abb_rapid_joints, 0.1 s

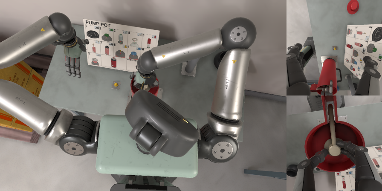R joints 124 7 -109 124 -59 19 126, 360 17 257, 1 1 -100, 18 98 1, 30, tips 0 -25 144, 23 13 144, 0 22 145, -23 78 145. L joints 146 54 -135 120 -78 27 -46, 448 326 334, 1 0 -100, 98 -22 1, 126, tips 0 87 137, 23 -86 139, 0 -86 139, -23 -86 139. Torso joints 726. Base. Camera 0 15 1225, 30 1 -95, 5 -100 0
T_ROB_R: MoveAbsJ [124.0,7.4,-109.2,123.6,-59.0,19.4,126.3], vmax, fine, tool0;
T_ROB_R: g_MoveTo 29.5;
T_ROB_R: Set_thumb [0.0,-25.2,144.1];
T_ROB_R: Set_index [23.0,13.4,143.5];
T_ROB_R: Set_middle [0.0,22.0,145.2];
T_ROB_R: Set_ring [-23.0,78.1,144.7];
T_ROB_L: MoveAbsJ [146.0,54.0,-135.2,119.7,-77.9,26.8,-46.4], vmax, fine, tool0;
T_ROB_L: g_MoveTo 126.1;
T_ROB_L: Set_thumb [0.0,87.3,137.2];
T_ROB_L: Set_index [23.0,-86.5,139.3];
T_ROB_L: Set_middle [0.0,-86.1,139.2];
T_ROB_L: Set_ring [-23.0,-86.4,138.9];
Set_torso [725.5];
Set_base [0.0,0.0,0.0];

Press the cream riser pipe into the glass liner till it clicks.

T_ROB_R: MoveAbsJ [124.4,8.2,-108.6,124.2,-59.0,19.5,126.4], vmax, fine, tool0;
T_ROB_R: g_MoveTo 14.3;
T_ROB_R: Set_thumb [0.0,5.8,130.1];
T_ROB_R: Set_index [23.0,-0.6,137.5];
T_ROB_R: Set_middle [0.0,-2.0,137.2];
T_ROB_R: Set_ring [-23.0,77.1,145.8];
T_ROB_L: MoveAbsJ [146.2,54.1,-135.1,120.0,-78.0,26.8,-46.2], vmax, fine, tool0;
T_ROB_L: Set_index [23.0,-86.9,138.8];
T_ROB_L: Set_middle [0.0,-86.0,138.9];
T_ROB_L: Set_ring [-23.0,-87.0,138.5];
